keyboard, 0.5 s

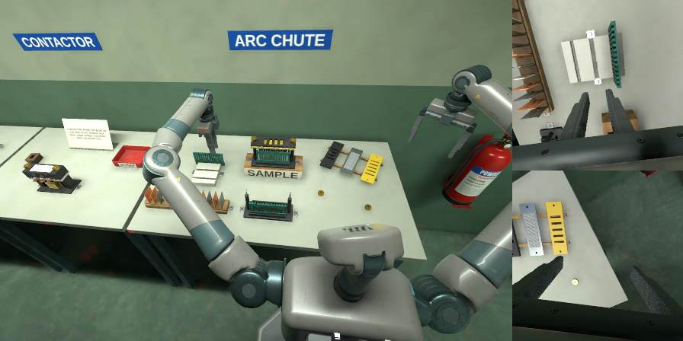R 612 646 696, 0 100 0, 73 0 -68, 128. L -235 753 848, 1 100 -1, 14 1 99, 32. Base. Camera 923, -4 73 68, 100 6 0

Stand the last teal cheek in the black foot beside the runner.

L> a41 f44 w46
